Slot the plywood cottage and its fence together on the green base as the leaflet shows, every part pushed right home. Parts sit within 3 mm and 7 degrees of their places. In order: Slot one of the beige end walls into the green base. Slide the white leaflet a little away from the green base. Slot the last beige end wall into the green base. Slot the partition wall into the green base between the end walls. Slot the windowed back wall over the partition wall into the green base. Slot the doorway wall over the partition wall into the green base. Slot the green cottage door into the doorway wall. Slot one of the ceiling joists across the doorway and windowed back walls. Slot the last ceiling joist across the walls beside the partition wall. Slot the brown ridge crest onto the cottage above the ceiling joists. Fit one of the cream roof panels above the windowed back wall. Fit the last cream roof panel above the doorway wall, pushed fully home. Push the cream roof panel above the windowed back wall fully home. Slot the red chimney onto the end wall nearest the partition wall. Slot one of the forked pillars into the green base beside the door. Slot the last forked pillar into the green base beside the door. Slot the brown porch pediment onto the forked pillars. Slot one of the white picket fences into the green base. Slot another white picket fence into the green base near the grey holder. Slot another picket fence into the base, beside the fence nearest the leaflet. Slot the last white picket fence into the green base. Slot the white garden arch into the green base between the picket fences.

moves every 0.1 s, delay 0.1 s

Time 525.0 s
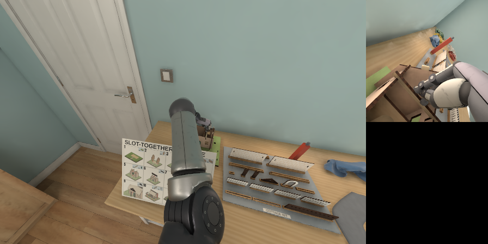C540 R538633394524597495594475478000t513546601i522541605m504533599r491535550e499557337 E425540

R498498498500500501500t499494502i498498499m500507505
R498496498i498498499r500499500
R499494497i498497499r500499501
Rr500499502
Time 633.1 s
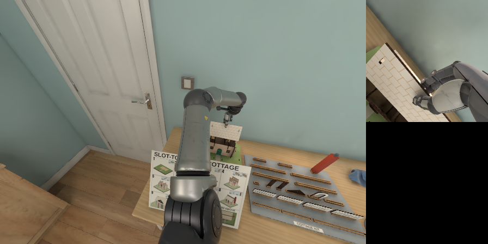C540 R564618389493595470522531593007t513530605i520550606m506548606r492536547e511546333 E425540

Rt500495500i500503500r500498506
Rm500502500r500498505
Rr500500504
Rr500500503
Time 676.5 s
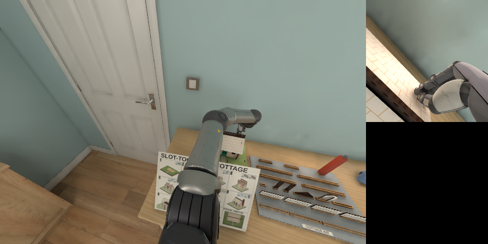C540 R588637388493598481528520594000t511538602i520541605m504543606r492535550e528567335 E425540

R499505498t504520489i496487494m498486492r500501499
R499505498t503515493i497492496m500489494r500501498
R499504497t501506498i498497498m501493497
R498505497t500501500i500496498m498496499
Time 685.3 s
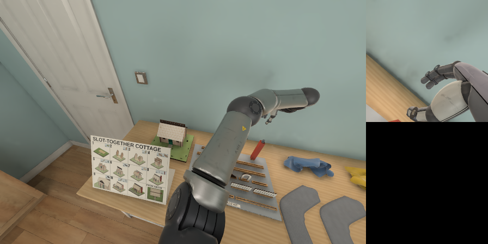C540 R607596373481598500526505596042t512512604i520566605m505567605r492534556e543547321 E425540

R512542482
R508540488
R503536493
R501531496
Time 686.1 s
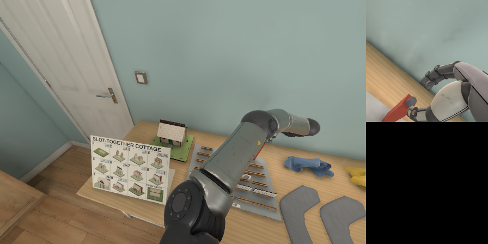C540 R613619366476597506526500597042t512512604i520566605m505567605r492534556e553555316 E425540

hold
hold
hold
R498506499
R498514499501501500500
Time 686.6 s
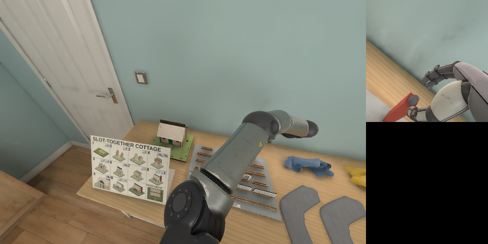C540 R613621366476597506526500597042t512512604i520566605m505567605r492534556e554555316 E425540

R498521500
R498523500t501504500i500496500m500496500
R498520500t501512500i500488500m500488500
R498515499
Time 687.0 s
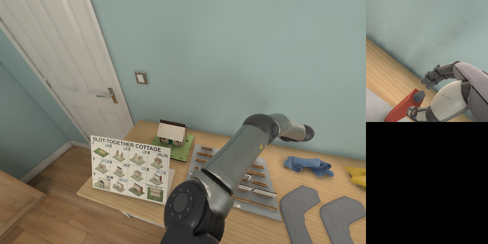C540 R613627366476597507527500596041t512513604i520566605m505566605r492534556e555558316 E425540

Rt500508500i500493500m500492500
R498503499i500499499m500499499r500500499
Rt501509498i499497499m500497499r500500498
Rt501516495i499494498m499494497r500500497
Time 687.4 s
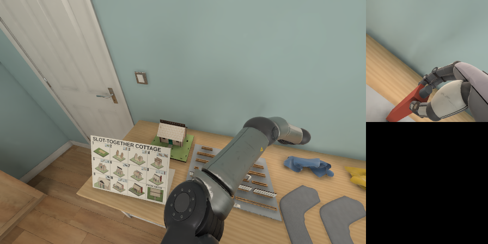C540 R613631366476597507527499596024t513521605i520557605m505557605r492534556e556560315 E425540

hold
Rt501515496i499491498m499492498r500500498
Rm500492498r500500498
Rr500500498
Rr500500498
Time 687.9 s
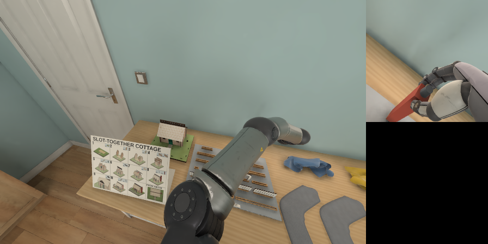C540 R613631366476597507527499596021t513522604i520556605m505556605r492534552e556560315 E425540

hold
R499496499r500500498
R499490499
R499482499
R498475499r500501498
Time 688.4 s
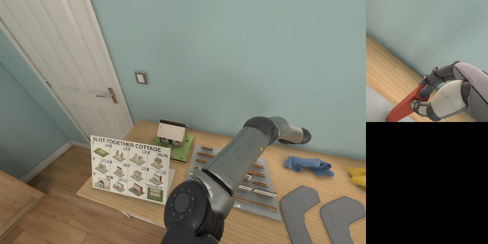C540 R613629366476597507527500596021t513522604i520556605m505556605r492534549e555559315 E425540

R494471501
R488472505
R480477510
R472485514t501516495r500501499e475486516
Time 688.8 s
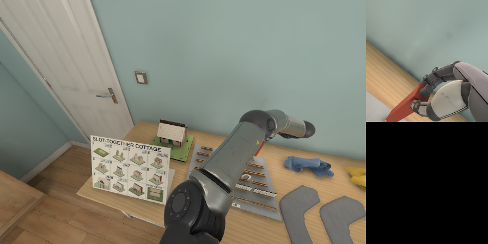C540 R611621367476597507527499596021t513522604i520556605m505556605r492535548e552555318 E425540

R469492515500501500500
R471497514
R477499510
hold
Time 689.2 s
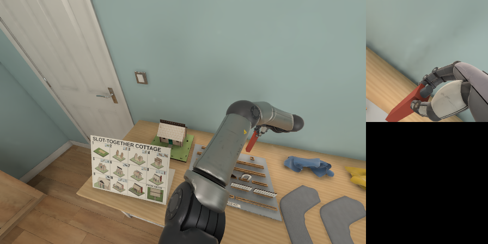C540 R602618372477597507528500596021t512522604i520556605m505556605r492536547e543550323 E425540

hold
hold
hold
B501500500
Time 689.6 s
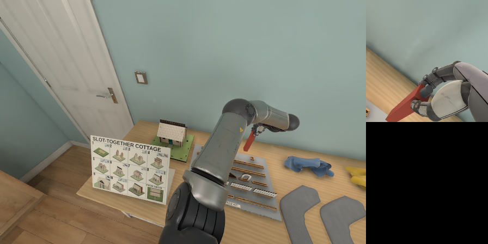C540 R600618373476597507528500596021t512523604i520556605m505556605r492536547e540550325 E425540

B506500500
B517500500
B529500500
B540500500
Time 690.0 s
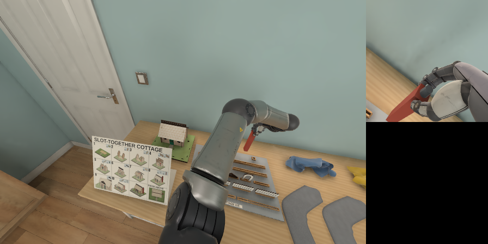C540 R599618374476597507528500596021t512523604i520556605m505556605r492536547e540550325 E425540

B550500500
B557500500
B562500500
B564499500
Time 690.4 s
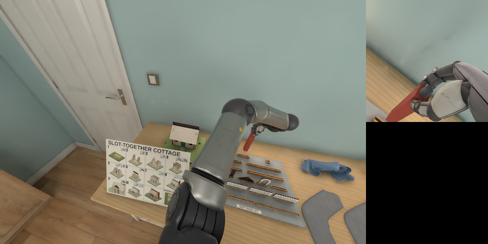C540 R599618373476597507528500596021t512523604i520556605m505556605r492536547e543550324 E425540

B565499500
B563500500
B558500500
B552500500
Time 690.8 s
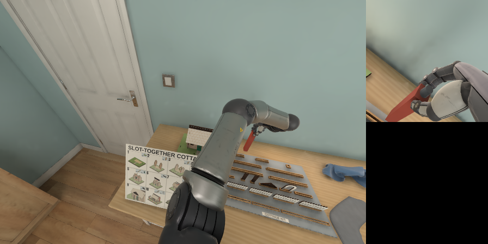C540 R600618373476597507528500596021t512523604i520556605m505556605r492536547e544550324 E425540

B543500500
B533500500
B522500500
B510500500
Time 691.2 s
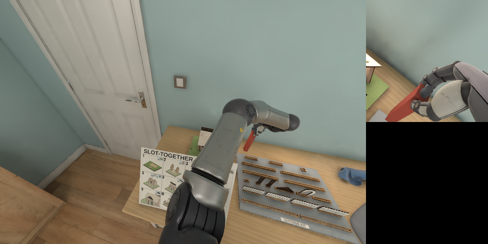C540 R600618373477597507528500596021t512523604i520556605m505556605r492536547e543550324 E425540

hold
hold
hold
R497499500
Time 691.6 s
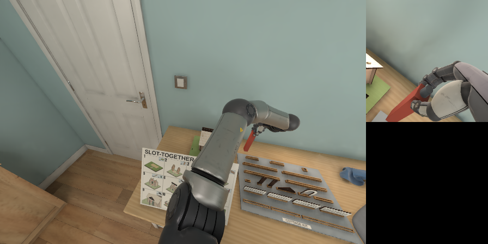C540 R600618373476597507528500596021t512523604i520556605m505556605r492536547e540550325 E425540

hold
hold
hold
R494499502
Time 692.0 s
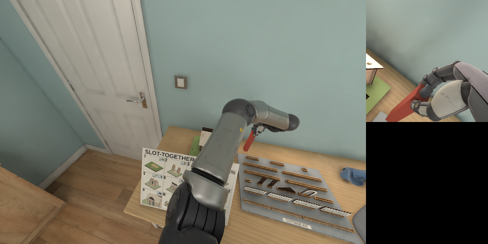C540 R600618373476597507528500596021t512523604i520556605m505556605r492536547e540550325 E425540

R487499505
R480500509501501500500
R475501511
R472503512501501500500
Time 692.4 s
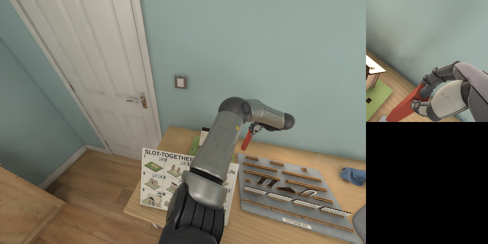C540 R596618376476597508528499596021t512523604i520556605m505556605r492536547e537549326 E425540

R470504513t502516495r500501500
R471506512
R474508511501500500500
R480510508
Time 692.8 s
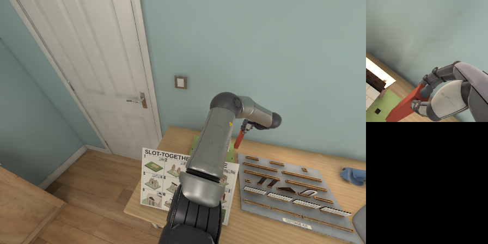C540 R586620380477597509529498596021t513523604i520556605m505556605r492536547e531547328 E425540

R486510505
R492507502
hold
hold
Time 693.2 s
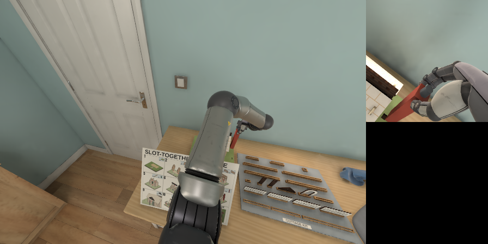C540 R582624382476597509529498596021t513523604i520556605m505556605r492536547e529546329 E425540

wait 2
R499499499500501499500
R497500500
R493500501
R490502502
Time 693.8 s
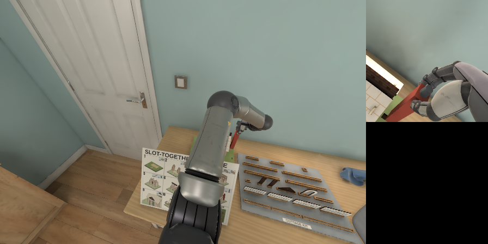C540 R582624382477597509530498596021t513523604i520556605m505556605r492536547e529546329 E425540

R489505502
R491508502
R494508501
R497506500
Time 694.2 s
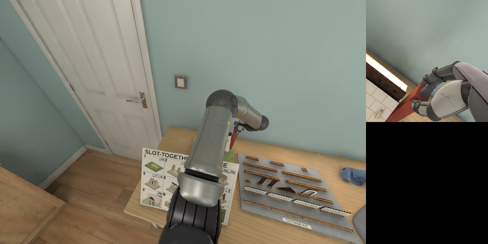C540 R579626383477597509530498595021t513523604i520556605m505556605r492536547e528545329 E425540

hold
hold
R499499499
hold
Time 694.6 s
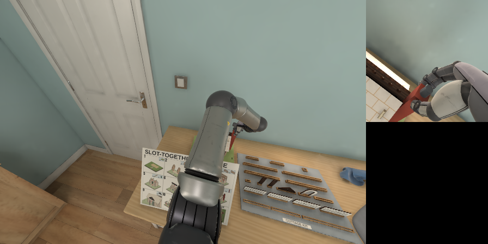C540 R578628383477597509530498595021t513523604i520556605m505556605r492536547e528546329 E425540

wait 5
R499499499
R499500499
R499501499
R498502498
R498502498
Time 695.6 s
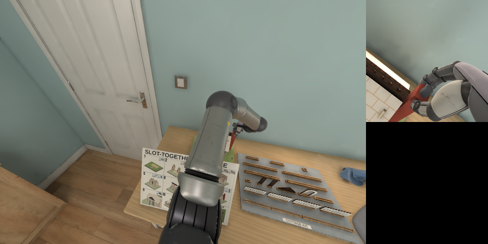C540 R579628383477597509530498595021t513523604i520556605m505556605r492536547e528546329 E425540

R499502499
hold
hold
R499500500
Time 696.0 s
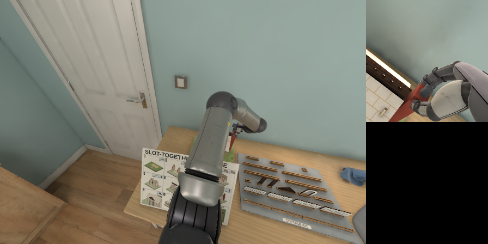C540 R579629383477597509530498595021t513523604i520556605m505556605r492536547e528547329 E425540

hold
hold
R499500499
R499501499
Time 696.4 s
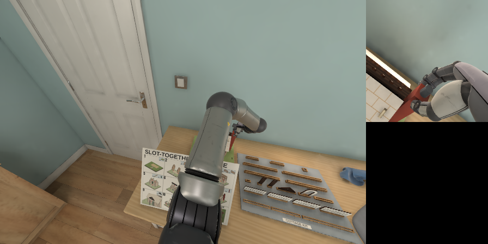C540 R579629383477597509530498595021t513523604i520556605m505556605r492536547e528547329 E425540

R499501500
R499501500
R499500499
R498500498
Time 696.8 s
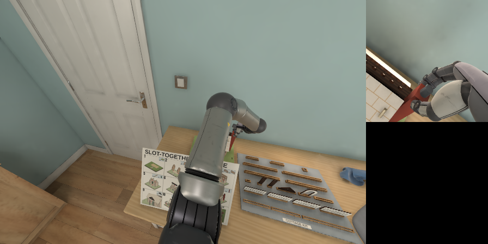C540 R579630384477597509530498595021t513523604i520556605m505556605r492536547e529548330 E425540

R498501498
R498501499
R498502499
R499502499
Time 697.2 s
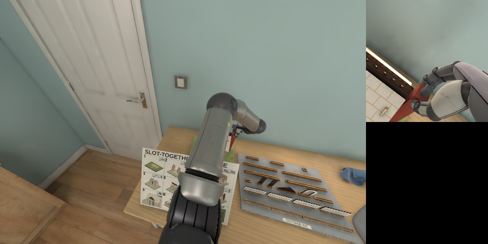C540 R579631383477597509530498595021t513523604i520556605m505556605r492536547e529548330 E425540

R499503499
R499503499
R498503499
R498504499
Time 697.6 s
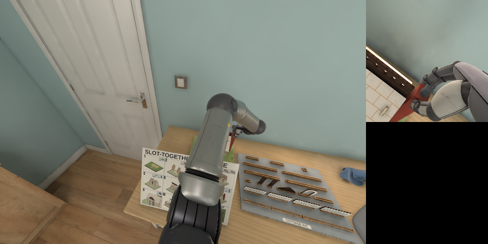C540 R579632383477597510530498595021t513523604i520556605m505556605r492536547e529548330 E425540

R498505499
R499506499
R499499500
hold
hold
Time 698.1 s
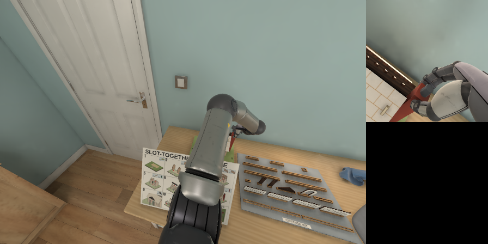C540 R579632384477597510530497595021t513523604i520556605m505556605r492536547e529549331 E425540

hold
hold
hold
R499501499
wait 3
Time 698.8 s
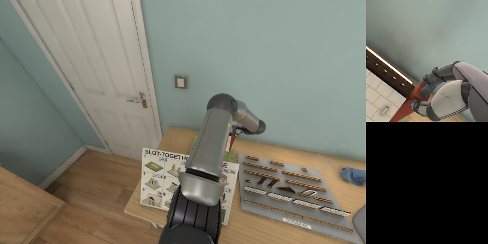C540 R579632383477597510530498595021t513523604i520556605m505556605r492536547e529549330 E425540

R499503500
R500504500
R500505500
R499499500
R499499500t500515496
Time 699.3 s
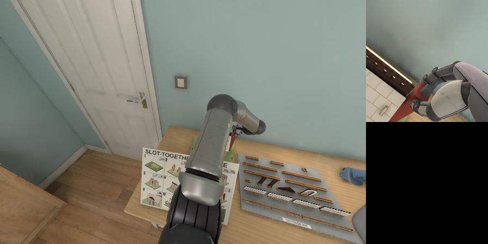C540 R579632384477597510530497595021t513523604i520556605m505556605r492536547e530549331 E425540

hold
hold
hold
hold
R499501500
